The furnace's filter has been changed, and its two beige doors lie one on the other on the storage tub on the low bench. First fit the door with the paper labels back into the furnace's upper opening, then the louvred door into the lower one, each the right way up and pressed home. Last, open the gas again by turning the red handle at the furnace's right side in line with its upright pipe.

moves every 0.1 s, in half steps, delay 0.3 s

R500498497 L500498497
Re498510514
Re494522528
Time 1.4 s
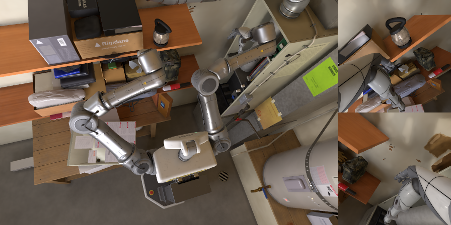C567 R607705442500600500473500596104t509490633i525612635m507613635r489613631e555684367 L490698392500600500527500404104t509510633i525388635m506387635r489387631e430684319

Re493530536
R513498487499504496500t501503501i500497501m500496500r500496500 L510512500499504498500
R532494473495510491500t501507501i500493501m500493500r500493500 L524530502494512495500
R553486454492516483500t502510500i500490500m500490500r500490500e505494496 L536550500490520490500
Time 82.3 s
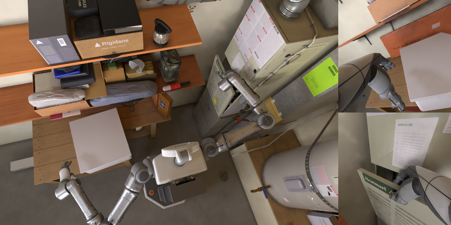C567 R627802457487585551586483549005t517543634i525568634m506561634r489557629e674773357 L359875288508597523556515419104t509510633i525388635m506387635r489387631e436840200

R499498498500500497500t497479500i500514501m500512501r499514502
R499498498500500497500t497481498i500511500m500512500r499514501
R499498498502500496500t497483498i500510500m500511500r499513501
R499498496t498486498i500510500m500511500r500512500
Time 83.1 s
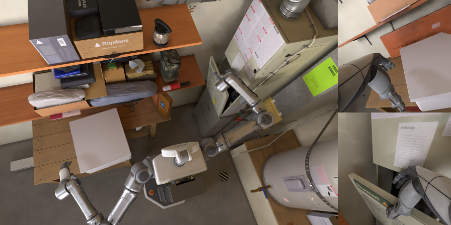C567 R625802457491585552585479548071t511503632i525594636m506586635r489586631e672772359 L359875288508597523556515419104t509510633i525388635m506387635r489387631e436840200

Rt501508501i500497500
Rt501508500i500497500
Rt501508500i500497500
Rt501508500
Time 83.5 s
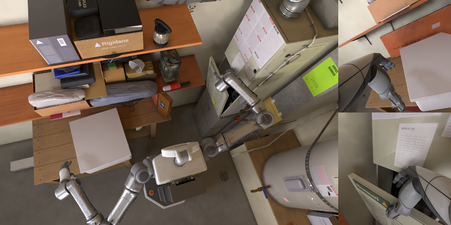C567 R625802456492585552585478548070t511505633i525594635m506588635r489589631e672772360 L359875288508597523556515419104t509510633i525388635m506387635r489387631e436840200

Rt501507500i500497500
Rt501507501
Rt501507501
hold
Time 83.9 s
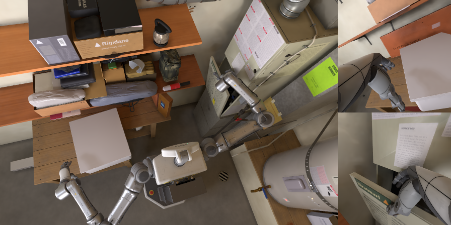C567 R625802456492585552585478549063t512510633i525591635m506588635r489589631e672772359 L359875288508597523556515419104t509510633i525388635m506387635r489387631e436840200

hold
hold
hold
hold
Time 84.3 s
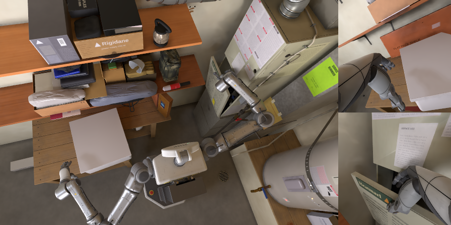C567 R625802456492585552585478549058t513514634i525589635m506588635r489589631e672772359 L359875288508597523556515419104t509510633i525388635m506387635r489387631e436840200

hold
Rt500502500
hold
Rt500497500
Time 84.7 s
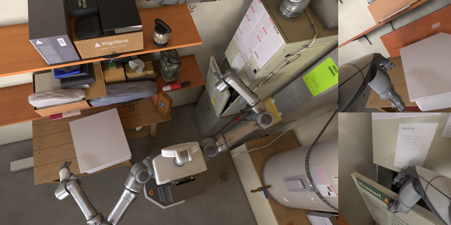C567 R625802456492585552585478549056t513516634i525589635m506588635r489589631e672772359 L359875288508597523556515419104t509510633i525388635m506387635r489387631e436840200

Rt499496500
hold
hold
hold
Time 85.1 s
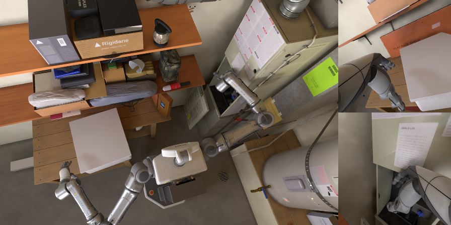C567 R625802457492585552585478549055t513517634i525589635m506588635r489589631e672772359 L359875288508597523556515419104t509510633i525388635m506387635r489387631e436840200

hold
hold
hold
hold
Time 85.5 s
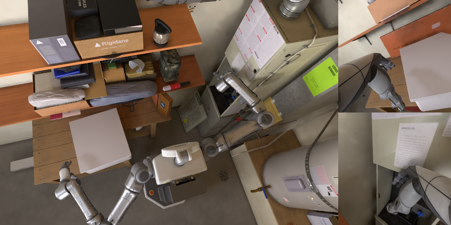C567 R625802457492585552585478549059t512513634i525589635m506588635r489589631e672772359 L359875288508597523556515419104t509510633i525388635m506387635r489387631e436840200

hold
hold
hold
hold
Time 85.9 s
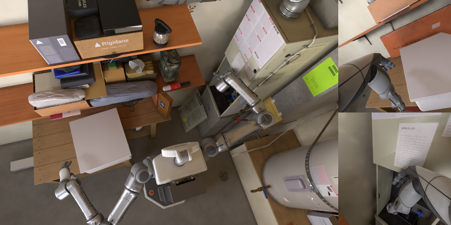C567 R625802457492585552585478549059t512513634i525589635m506588635r489589631e672772359 L359875288508597523556515419104t509510633i525388635m506387635r489387631e436840200

hold
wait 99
R491518489t500498500i500502500m500502500r500503500 L513486510499506496500e493510508
R483540478500502503500t499494500i500506500m500506500r500506500 L528474526498512491500e482522519
R478556472498502504500t499491500i500509500m500509500r500509500 L544462547497520487500e467536536
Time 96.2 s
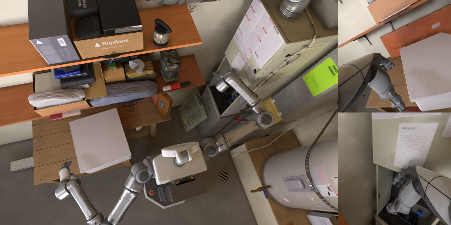C567 R625802457492585552585478549059t512513634i525589635m506588635r489589631e672772359 L359875288508597523556515419104t509510633i525388635m506387635r489387631e436840200

R477562467496502505500t499491500i500508500m500508500r500508500 L556456563496528482500e452540550
R476564463496504505500 L566452568495532481500e444512546
R478566462495504504500e496500508 L571454569494534482500e443480537
R479566460494504505500e494500512 L577458567494534482500
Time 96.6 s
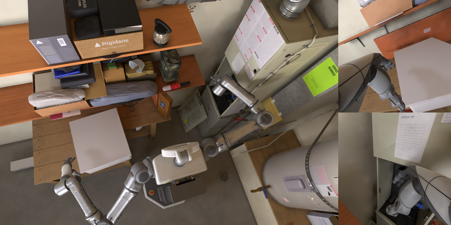C567 R622811452491585552586480548073t511506634i525596636m506596635r488597631e672773360 L367869295517596521548510413104t509510633i525388635m506387635r489387631e432845204

R482566461494504505500e493500513 L580462567495536481500
R485568461492506503500 L580468564498536481500
R486568463491508502500 L580470564502536483500
R489570463490510500500 L583472565504534482500
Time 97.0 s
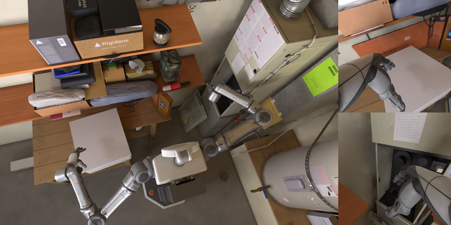C567 R616826444489586550588485546080t511502634i525599636m506599635r488600631e671773362 L382860309533594510526501403104t509510633i525388635m506387635r489387631e421843212

R493570468489510499500 L585474563504534482500
R496572472488512494500 L586474562506534482500
R497574477487514493500 L586474562511534481500
R497576480487516490500e450508569 L586472562512532480500e461494558
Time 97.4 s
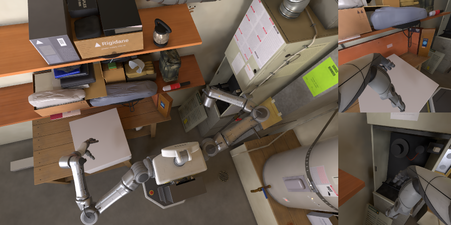C567 R613841436492589545591488541080t511502634i525599636m506599635r488600631e668774367 L400854323545589500500500400104t509510633i525388635m506387635r489387631e410839221

R499576483487518487500e442512573 L588472561514530479500e464494561
R502576486489518483500 L590472557514528476500
R505578486491518482500 L590472557516524475500
R504578489495520484500 L591470556518520474500
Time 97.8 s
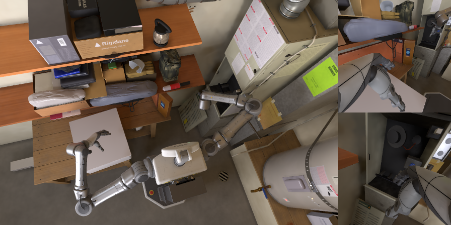C567 R613858431502593538594485532080t511502634i525599636m506599635r488600631e661775379 L418848336555583493476508403104t509510633i525388635m506387635r489387631e401837233

R504580492498520484500 L593474554518516471500
R505580494502518486500 L592482553517512466500
R505580494506518488500 L589488552517508464500e500556558
R504580492508518491500e443562544 L589496550515506463500
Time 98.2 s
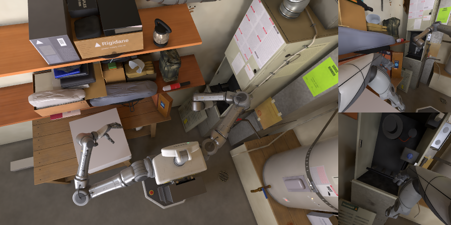C567 R614873429517593532595476521080t511502634i525599636m506599635r488600631e648783394 L435843347566575491463521410104t509510633i525388635m506387635r489387631e395839247

R504580492512518493500e438554541 L592502547512504463500
R508578494516518498500e449562529 L597506546510504464500
R512578493518518501500e471570518 L601506545509506465500
R515578491521516501500e480572513 L606506542507508469500
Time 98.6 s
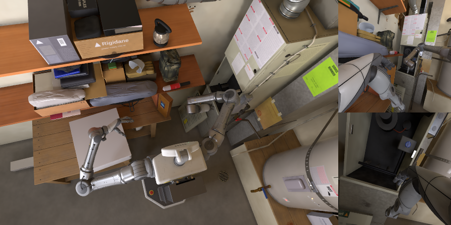C567 R615892428531590532594466505080t511502634i525599636m506599635r488600631e636796405 L457840360583555492464542417104t509510633i525388635m506387635r489387631e394850260

R518580491524514502500 L608506540503508475500
R518580491524510502500 L606506539501508479500
R518578491524506502500 L607508536499510483500
R517578489526502500500 L609510532499510488500
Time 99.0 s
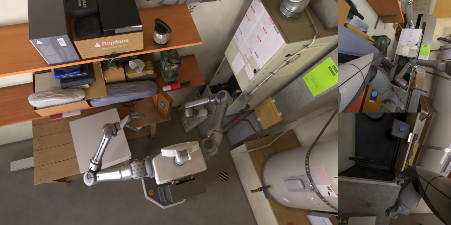C567 R618909427536584541593466488080t511502634i525599636m506599635r488600631e628810410 L479841369593535488470554421104t509510633i525388635m506387635r489387631e399865275

R519578488524498499500 L610512531498508491500
R517578489523492500500 L611512528498508494500
R515580491522488503500 L610514524498510497500e532506589
R515580491522484506500 L612516520498510501500e530498593
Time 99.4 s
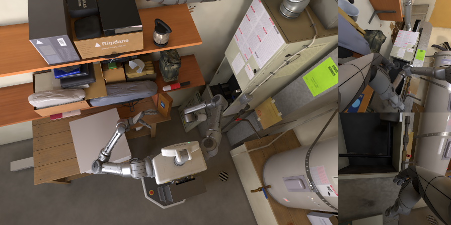C567 R622927426538575554592469478080t511502634i525599636m506599635r488600631e624827410 L501842377595524480469557423104t509510633i525388635m506387635r489387631e406875294

R515578491521482507500 L610516518499510506500e535496594
R518578491519482511500 L611514515502512509500
R522576493514482515500 L612512514504514512500
R522576493511482517500 L613510511507514515500
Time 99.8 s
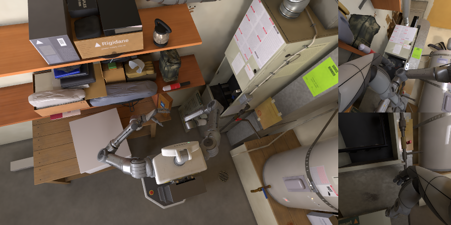C567 R625944425531566569595475482080t511502634i525599636m506599635r488600631e621844407 L525846382593523472464556425104t509510633i525388635m506387635r489387631e413878313

R522572493508482517500 L613508508508516519500
R518560491505484514500 L609510506510516523500
R515542491503488510500 L599512507513514523500
R508522494501492507500 L574510503510510520500
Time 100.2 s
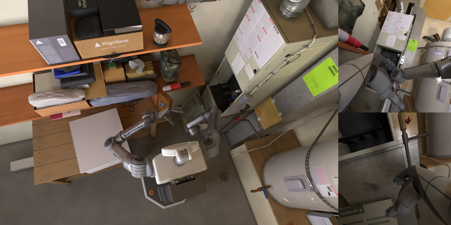C567 R629961424514560579599486493080t511502634i525599636m506599635r488600631e621857401 L548849384587532462450554432104t509510633i525388635m506387635r489387631e424875334

L548508500509506515500
L523504500506504508500
hold
hold
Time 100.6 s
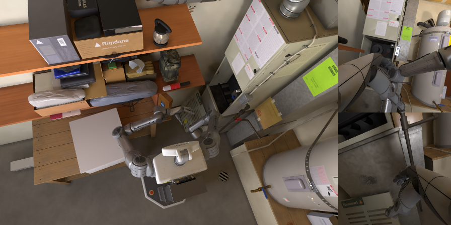C567 R631969423504559580600493500080t511502634i525599636m506599635r488600631e623864396 L566852386576547456436549442104t509510633i525388635m506387635r489387631e437868353

hold
hold
hold
R500498500
R500498503 L500496497
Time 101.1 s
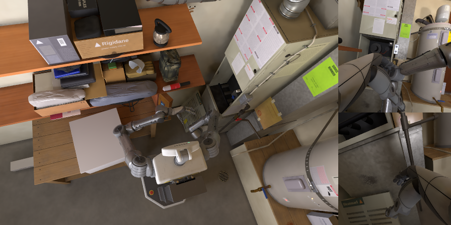C567 R631969423504560580600493500080t511502634i525599636m506599635r488600631e623863396 L568852386575550456434549443104t509510633i525388635m506387635r489387631e439867356

R500498503
R498498501
hold
hold
hold
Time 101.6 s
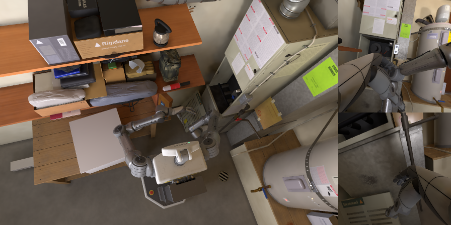C567 R631969424504560580600493500080t511502634i525599636m506599635r488600631e623863396 L568852386575550456434549443104t509510633i525388635m506387635r489387631e439867356

R499500498 L498502497
R499510498e497514500 L498510497e498510501
R499524498e497528500 L499524498e500522503
R500536497e497540500 L499536498e501536502
R500546500e496548498 L500546497e502544499
R499548498e495550496 L499550496e500548497
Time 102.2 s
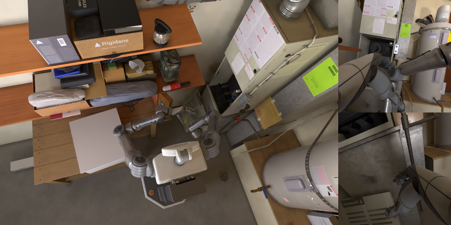C567 R631970424504559580600493500080t511502634i525599636m506599635r488600631e623864396 L568853386575550456434549443104t509510633i525388635m506387635r489387631e439867356

R499542498e499546498 L499544496e500544500
R500542497e499546498 L498542497e500542500
R500542497e499544498 L499540498e500542500
R499538498e498542501 L499538498e501540502
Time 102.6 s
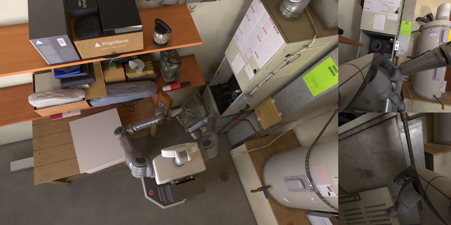C567 R631980424504559580600493500080t511502634i525599636m506599635r488600631e622874396 L568863386575550456434549443104t509510633i525388635m506387635r489387631e439876356

R499538498e500542500 L500540497e501542502
R499538498e500542500 L499540496e500542500
R498496501 L496498498500500500500
hold
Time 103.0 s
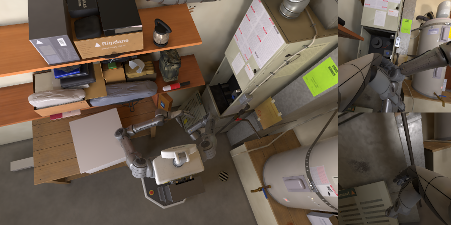C567 R631989424504560580600493500080t511502634i525599636m506599635r488600631e622883396 L568872386575550456434549443104t509510633i525388635m506387635r489387631e439885356

R499498498
hold
L497500500
hold
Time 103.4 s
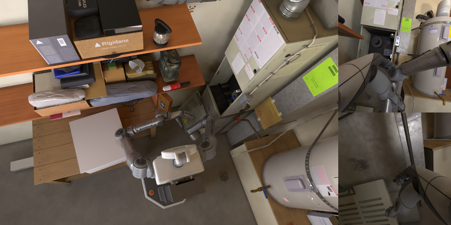C567 R631991424504559580600493500080t511502634i525599636m506599635r488600631e622885396 L568873386574550456434549444104t509510633i525388635m506387635r489387631e439886356

hold
hold
Le480458520
L499498496e462410539
Le462384545
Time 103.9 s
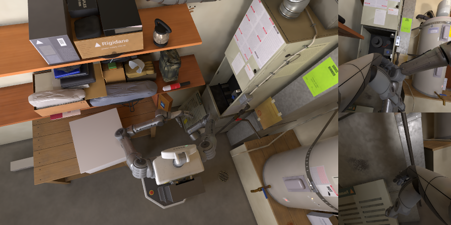C567 R631991424504559580600493500080t511502634i525599636m506599635r488600631e622885396 L568873386575550456434549443104t509510633i525388635m506387635r489387631e439886356

Le474386541
Le486400534
R499498498 L499498498e495418526
Le501444517
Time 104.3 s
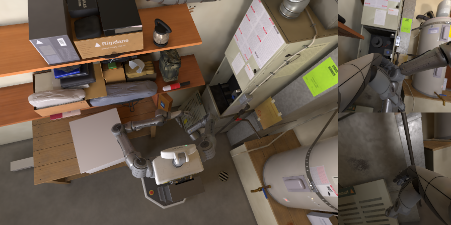C567 R631991424504560580600493500080t511502634i525599636m506599635r488600631e622885396 L568873386575550456434549443104t509510633i525388635m506387635r489387631e433871362

Le505460514
L499498496e506470511
Le507474509
Le506476508
